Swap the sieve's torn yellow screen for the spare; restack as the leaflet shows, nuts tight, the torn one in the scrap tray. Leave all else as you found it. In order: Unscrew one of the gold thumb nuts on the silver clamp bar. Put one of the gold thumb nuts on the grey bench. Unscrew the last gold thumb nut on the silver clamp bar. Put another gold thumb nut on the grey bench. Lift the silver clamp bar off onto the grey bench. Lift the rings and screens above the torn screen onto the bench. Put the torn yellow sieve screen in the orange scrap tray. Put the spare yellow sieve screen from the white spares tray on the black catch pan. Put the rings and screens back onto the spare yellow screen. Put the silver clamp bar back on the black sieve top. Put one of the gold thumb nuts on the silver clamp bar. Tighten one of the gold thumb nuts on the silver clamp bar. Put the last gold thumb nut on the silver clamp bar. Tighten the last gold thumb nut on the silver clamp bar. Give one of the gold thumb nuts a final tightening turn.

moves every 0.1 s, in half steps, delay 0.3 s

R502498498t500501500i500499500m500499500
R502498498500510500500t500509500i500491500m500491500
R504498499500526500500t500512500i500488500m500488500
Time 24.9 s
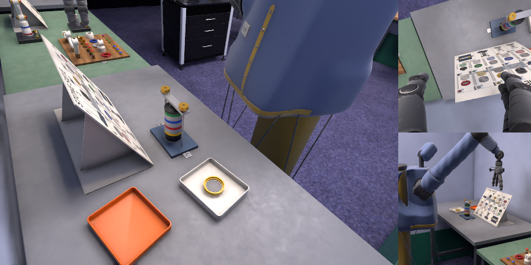C541 R423545432499600500529500404152t500408677i515590678m485590678e459442537

R504498499500526500500t500511500i500489500m500489500
Rt500509499i500490499m500490499
Rt500507500i500489500m500489500
Rt500506500i500489500m500489500
Rt500506500i500489500m500489500
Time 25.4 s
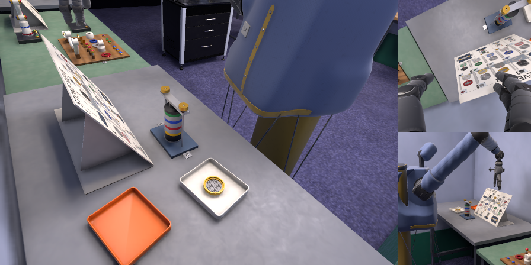C541 R423545432500600500515500401135t500421677i515577679m485577679e457443537

Rt500507500i500489500m500489500
R502496498t500507500i500489500m500489500
R505494497t500508500i500489500m500489500
R507496497t500508500i500489500m500489500
Rt500509500i500488500m500488500
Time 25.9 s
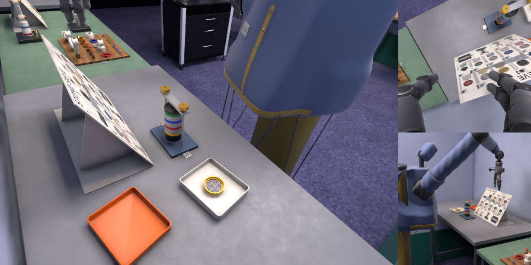C541 R423545432500600500515500401107t500431677i515561678m485561678e457443537

Rt500509500i500488500m500488500
Rt500509500i500488500m500488500
Rt500509500i500488500m500488500
Rt500510500i500488500m500488500
Rt500511500i500489500m500489500
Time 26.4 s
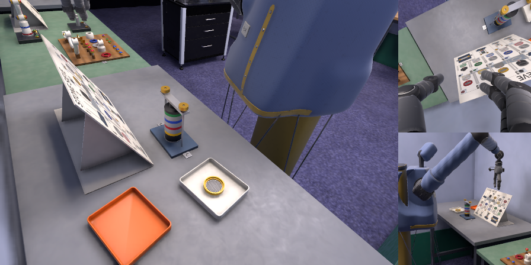C541 R423545432500600500515500401078t500443677i515544678m485544678e457443537

Rt500512500i500494500m500494500
Rt500512500i500495500m500495500
Rt500513500i500498500m500498500
Rt500505499i500494499m500494499 B495502505
Rt500502500i500499500m500499500 B484506515
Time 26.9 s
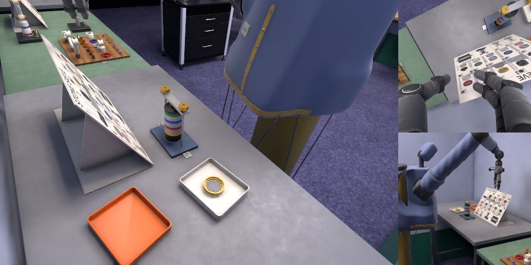C541 R423545432500600500515500401048t500459677i515530678m485530678e457443537

Rt500503500 B471510526
Rt500504500i500502500m500502500 B459513535
B450516543
R504496501500502500500 B445517548
B444518549
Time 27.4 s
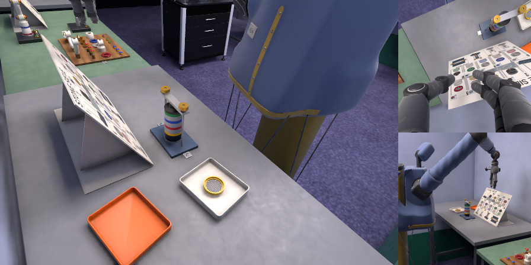C541 R435545422500600500521500402036t500468677i515526678m485526678e462443531

B447517547
B451516543
B460513535
B471509525
B485505513
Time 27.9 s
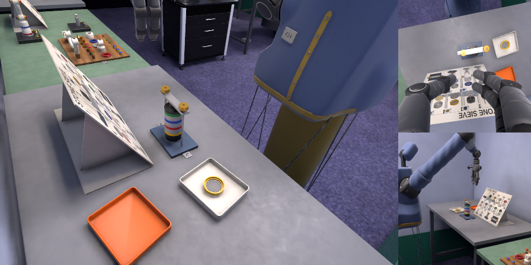C541 R477544396500600500537500407035t500471677i515528678m485528678e484443509

hold
hold
hold
hold
hold
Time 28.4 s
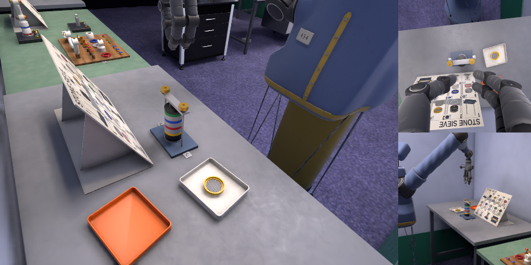C541 R492545389500600500543500410035t500471677i515528678m485528678e494443500

hold
hold
R502500500500502500500
R499506506500512500500e503496505
R496516516500526500500e506492511
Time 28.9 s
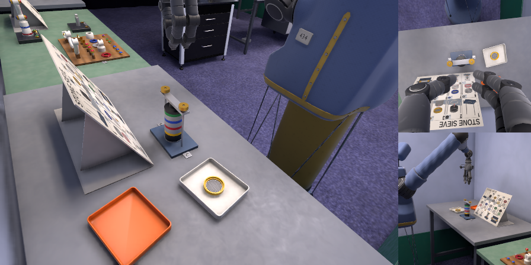C541 R493544389500600500543500410035t500471677i515528678m485528678e495443500

R492530527500546500500e487510520
R485542534500562500500e464532527
R480550540500570500500e455546532
R478554541502574500500e455550532
R482550540502572500500e459546532
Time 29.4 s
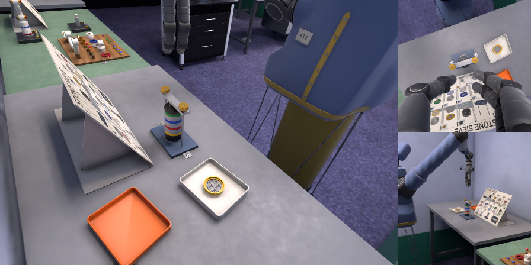C541 R491550393500600500517500402035t500471677i515528678m485528678e494443503

R487544536500566500500e463540531
R492532527500550500500e472532524
R493520517502532500500
R499508508502516502500
hold
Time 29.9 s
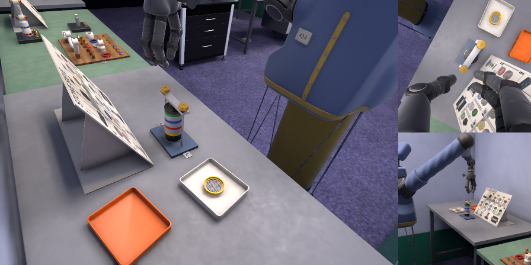C541 R485564404500600500454500411035t500471677i515528678m485528678e484454512

R504496501500500500500
hold
R502498498
R502498498
hold
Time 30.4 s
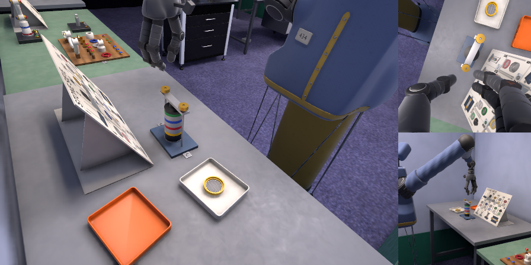C541 R484566406500600500444500417035t500471677i515528678m485528678e482457514

hold
R504518499500496500500t500502500i500499500m500499500
R505540497500490500500t500506498i500496499m500496499
R505564495500486500500t500503499i500498499m500498499
R507574493500484502500t500500501i500499500m500499500e479534481
R507564495500488502500t500498501e482528485
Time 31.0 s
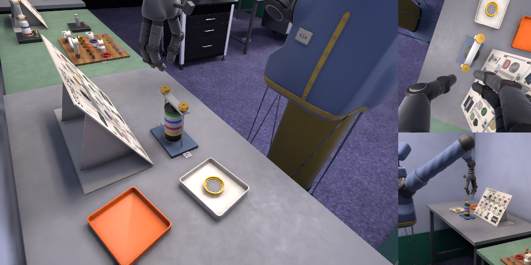C541 R484567406500600500446500416034t500471677i515528678m485528678e481458514

R506540499e485524494
R504518501e490516501
Re495508503
hold
hold
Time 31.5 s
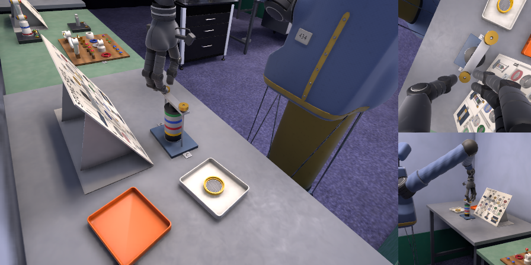C541 R485584404500600501455500411031t500473677i515526678m485526678e476465509

hold
R504502499
R504508499t500504500i500496500m500496500
Rt500505500
R504500501t500505500i500496500m500496500
Rt500505500i500496500m500496500
